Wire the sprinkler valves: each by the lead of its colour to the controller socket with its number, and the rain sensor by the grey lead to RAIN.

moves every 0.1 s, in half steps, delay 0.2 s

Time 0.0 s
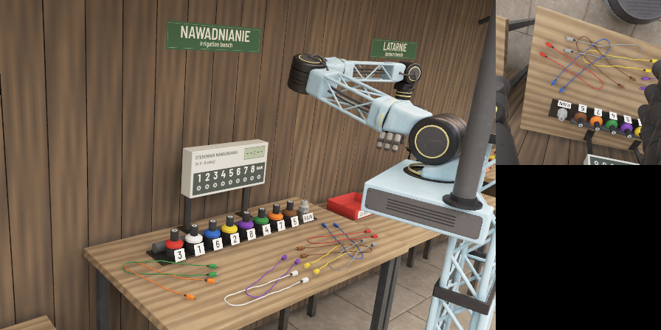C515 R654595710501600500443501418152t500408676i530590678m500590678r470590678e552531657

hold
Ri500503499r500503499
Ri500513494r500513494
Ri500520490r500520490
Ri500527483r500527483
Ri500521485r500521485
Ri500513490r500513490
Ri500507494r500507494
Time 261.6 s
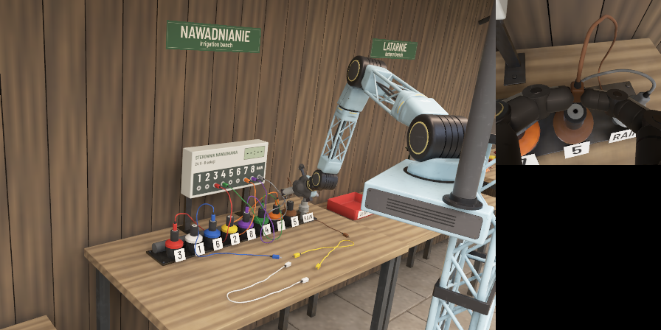C515 R562676763462550578589496546007t500482658i530626655m500513660r470626655e611529690

R505508496501500503500
R507518490502500505500
R506520492
R502514496
hold
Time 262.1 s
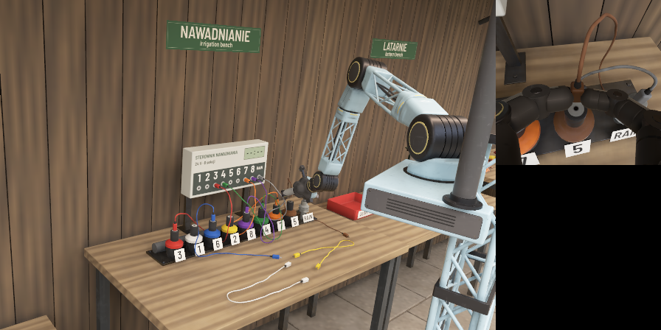C515 R563678762461549578589498546007t500482658i530626655m500513660r470626655e613532691

hold
hold
hold
R500504500
R502508501502500501500
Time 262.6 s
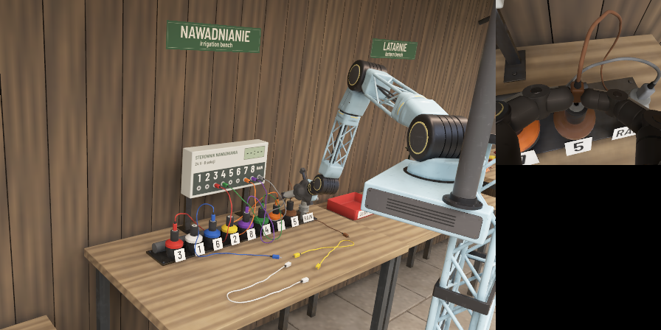C515 R563679762461549578589498546007t500482658i530626655m500513660r470626655e613533691

R502510501
R500510500
R499512497
R499512497
R500516500
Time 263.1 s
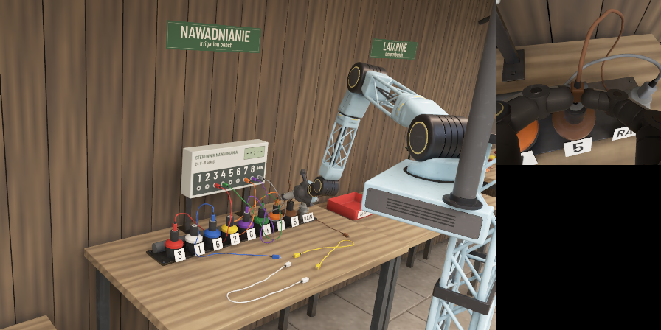C515 R563681762460548578589498546007t500483658i530626655m500513660r470626655e613535691

R500518500
R500522500
R496522503
hold
hold
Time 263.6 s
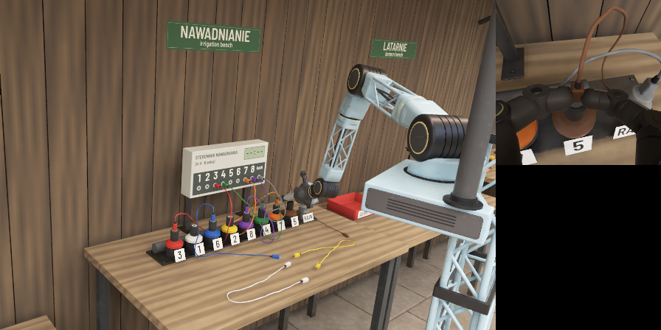C515 R563683762460548578589498546007t500483658i530626655m500513660r470626655e613537692

hold
R500506500t500500501i500499502m500491495r500498502
R502502501t500496500m500507500
Rt500492501m500513501
R499502502502500501500t500491501m500515501
Rt500492500m500508501
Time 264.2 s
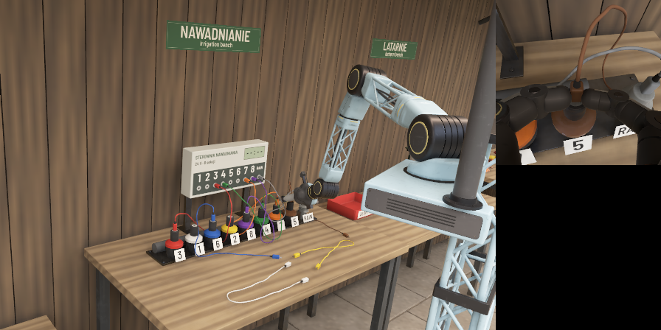C515 R563683762460548578589498546016t500479658i530625656m500518659r470625657e613537692

Rt500498499m500501500
R502498496m500498500
R504494493t500502500m500498500e495492497
R512486477
R522480459498500499500m500499500
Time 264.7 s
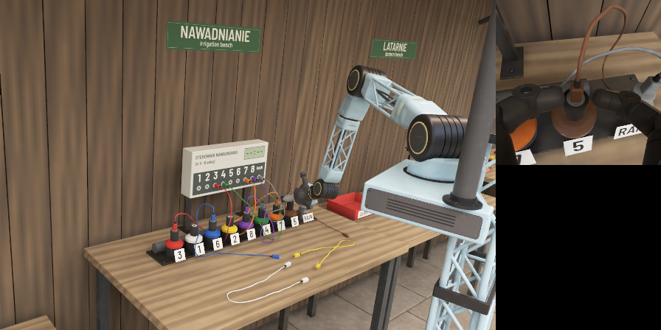C515 R564683762460547579589498546027t500474657i530625657m500524660r470624657e613537692

R544482447493500496500
R563492445486500492500
R573502453478500486500
R576510459467500480500
R580514465459500476500
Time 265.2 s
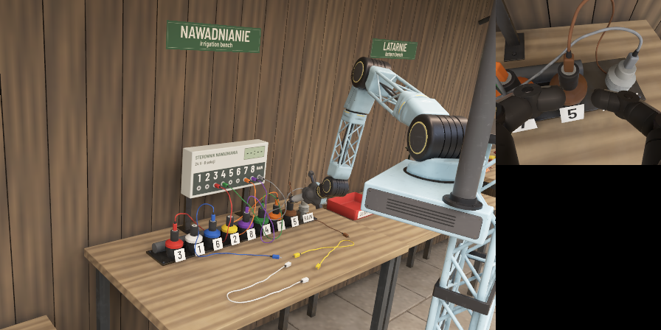C515 R576680750463556574589498546026t500474658i530625657m500524660r470624657e618527690

R582516469453502473500e503434477
R583520472450502471500e490442476
R581522475447500467500
R583524476445500466500
R581522480447502467500
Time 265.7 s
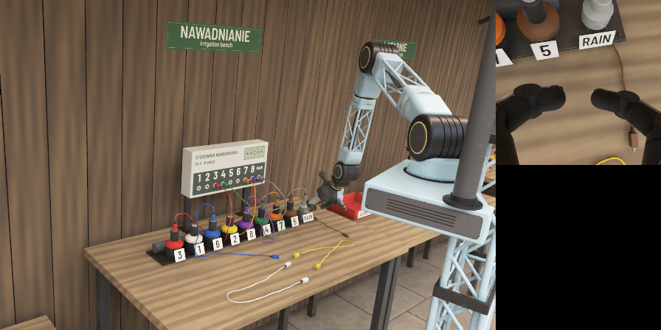C515 R596686741480586547588495547026t500474658i530625657m500523660r470624657e620513686

R579524479447502467500
R577528482447500467500
R579532483447500467500
R580536486449502468500
R579542488448502470500e500594530
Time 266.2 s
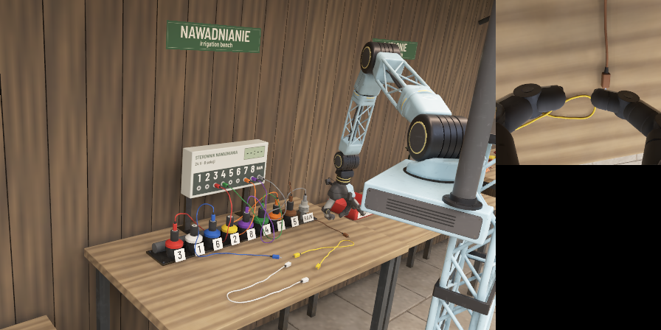C515 R616693736505600505587493549026t500474658i530625657m500523660r470624657e621517688

R564546500453500473500e499612531
R535548519460500477500e488626527
R506548535468500479500e480634521
R483542541475500482500e472634514
R474534540482500488500
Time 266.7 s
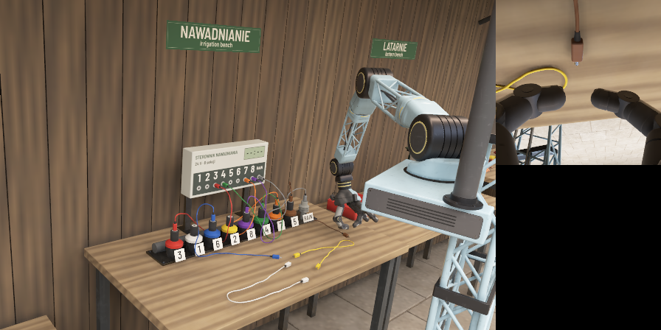C515 R629704737526591469586493551026t500474658i530625657m500523660r470624657e620544694

R476518528489500494500
hold
hold
R501500498
hold
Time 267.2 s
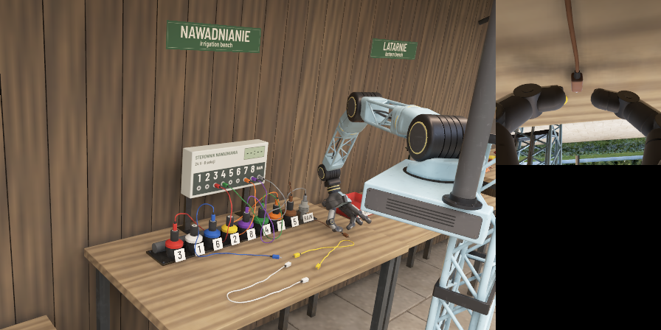C515 R625708742531587461586493551026t500474658i530625657m500523660r470624657e616560695

hold
R500514500501498498500
R502526501499496497500
R501530498
R500518500
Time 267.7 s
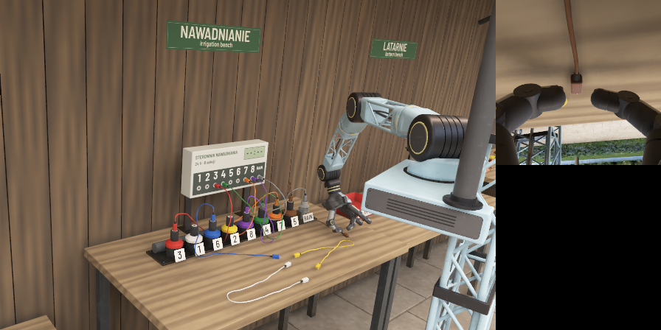C515 R625711742532586461585492552026t500474658i530625657m500523660r470624657e615563695

R500506500
hold
hold
hold
R498500499t500501500m500498500
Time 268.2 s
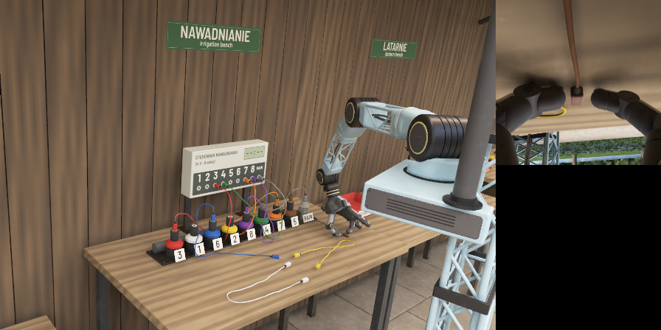C515 R625713742533586461585492553026t500474658i530625657m500523660r470624657e615566695

Rt500504500m500495500
Rm500495500
R500500500t500504500m500495500
Rt500504500m500495500
Rm500495500
Rt500504500m500495500
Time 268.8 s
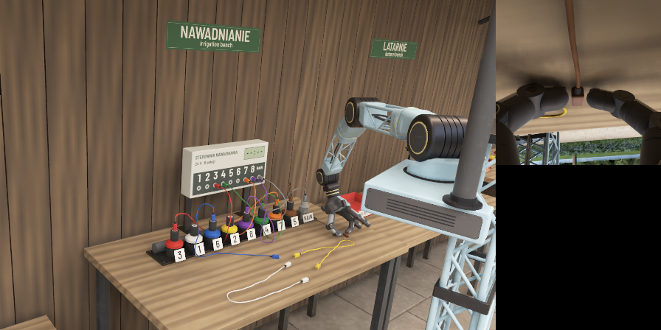C515 R625713742533586461585492553016t500478658i530625657m500518660r470624657e615566695

Rt500501500m500499500
Rt500505496i500497502m500490494r500498501
Rt500512492i500494505m500480487r500495504
R500500500t500517489i500493506m500473481r500493506
R500498500t500516490i500492506r500492506
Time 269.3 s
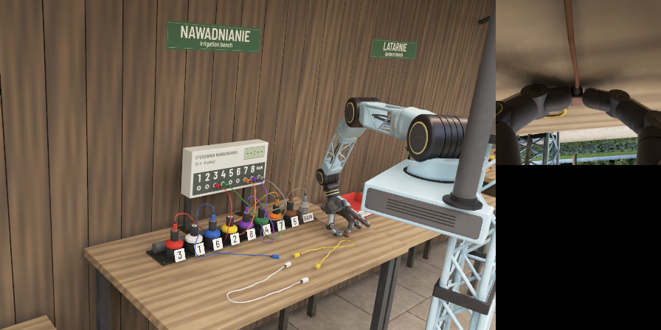C515 R625713742533586461585492553008t500482657i530622659m500513659r470622659e615566695

R500492500t500517490i500492506m500473483r500492506
R498482499i500492506r500492506
R498466499i500492506r500492505
R500456500i500492505r500492505
R500466500i500492505m500473482r500492505
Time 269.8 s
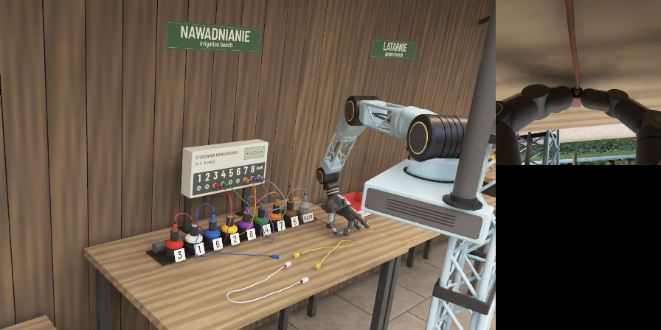C515 R625710742533586461585492553007t500482657i530613667m500513659r470610668e615562695

Ri500492505r500492505
Ri500492505r500493504
Ri500492504r500496502
hold
Ri500496502r500498501
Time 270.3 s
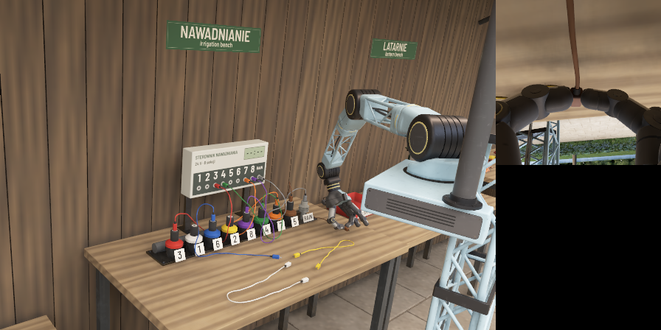C515 R625706742533586461585492553007t500482657i530600674m500513659r470599675e615558695

Ri500497501
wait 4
Ri500510495r500510494
Ri500517490r500517490
Ri500517490r500517489
Ri500516489r500516488
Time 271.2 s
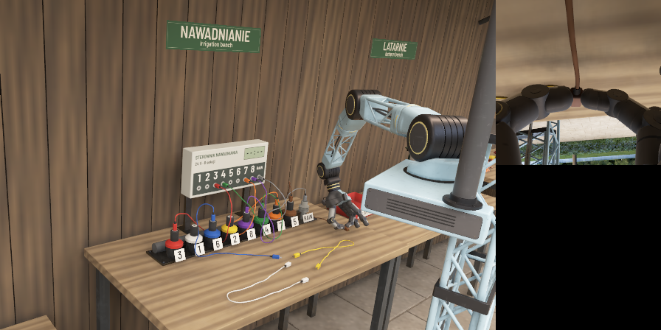C515 R625706742533586461585492553007t500482657i530600673m500512659r470602673e615558695

Ri500513491r500514489
Ri500510493r500510491
Ri500507494
Ri500504496
hold
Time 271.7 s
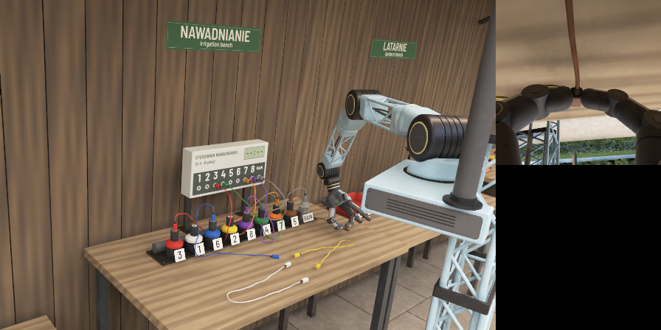C515 R625706742533586461585492553007t500482657i530624657m500512659r470625656e615558695

hold
R502472501501498503500
R503442504499492506500
R512416524499486511500e531428501
R526412545496480516500
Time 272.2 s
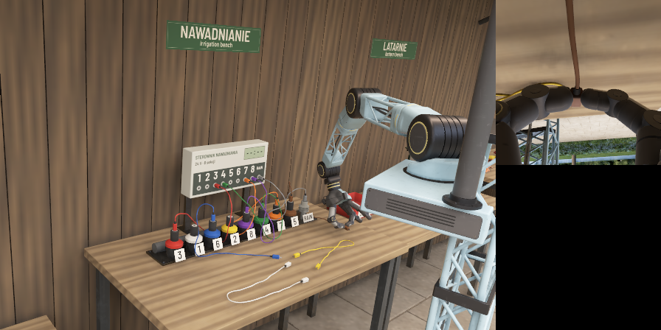C515 R625701743532587462584493555007t500482657i530621660m500512659r470626655e615552694

R542418579496476520500
R543424598495474522500
R528414596496472520500
R507396585498470521500
R488380569498468524500
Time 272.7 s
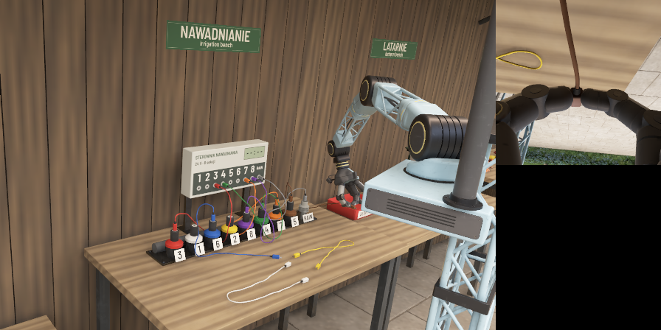C515 R633680761525590465570508571007t500482657i530621660m500512659r470626655e628545696

R477374556498466524500
R470374548500466525500e524442490
R464374542501464523500e521444491
R462370537501464523500
R462378529501464523500
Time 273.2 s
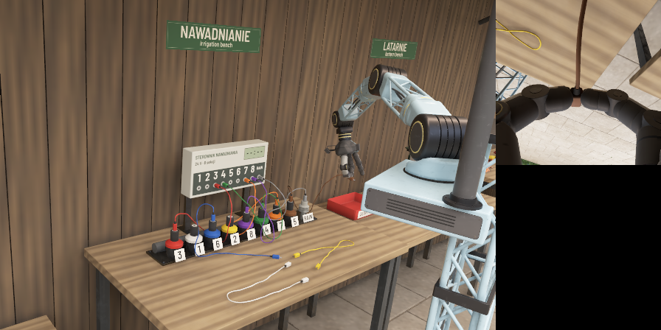C515 R627649776515594471543520588007t500482657i530621660m500512659r470626655e634532693

R474422518500478516500
R490470506499492506500
hold
hold
hold
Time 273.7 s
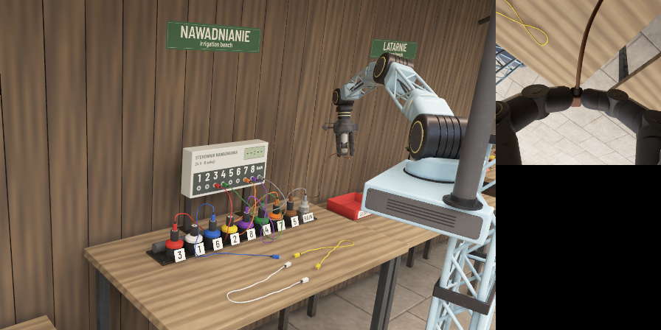C515 R621632780510596473525523594007t500482657i530621660m500512659r470626655e636525692

hold
hold
R500502500
hold
hold
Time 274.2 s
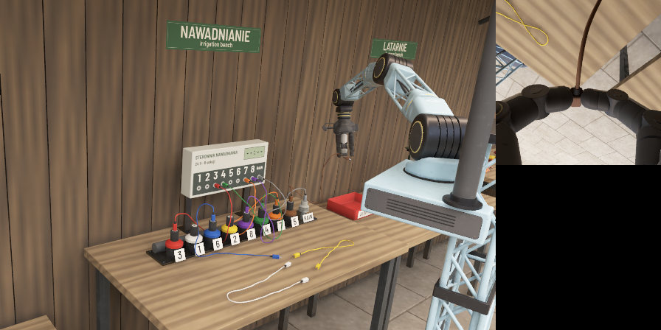C515 R621632780510596473525524594007t500482657i530621660m500512659r470626655e636525692

hold
hold
hold
hold
hold
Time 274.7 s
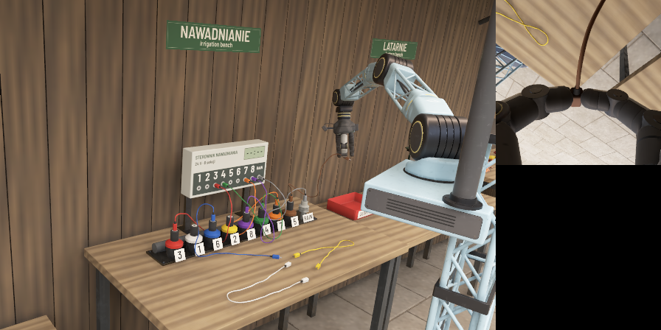C515 R621632780510596473525524594007t500482657i530621660m500512659r470626655e636525692

hold
hold
hold
hold
hold
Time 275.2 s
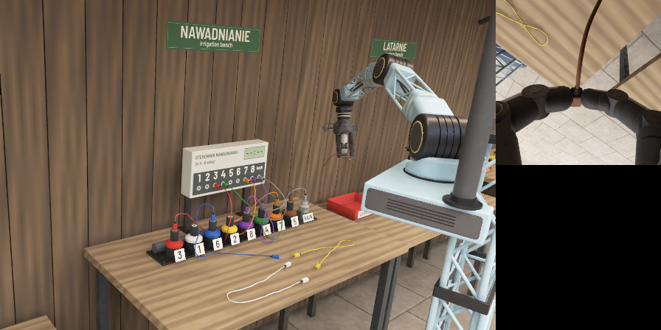C515 R621632780510596473525524594007t500482657i530621660m500512659r470626655e636525692

hold
hold
hold
hold
hold
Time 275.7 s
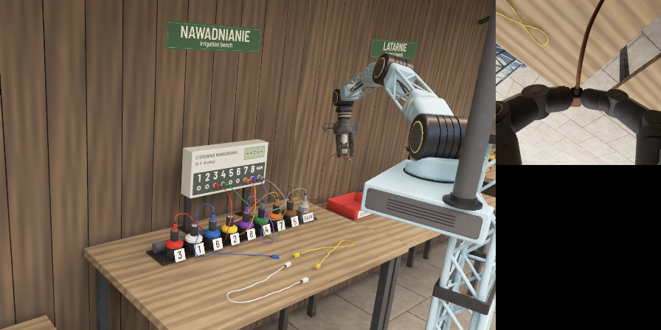C515 R621633780510596473525524594007t500482657i530621660m500512659r470626655e636525692

hold
hold
hold
hold
hold
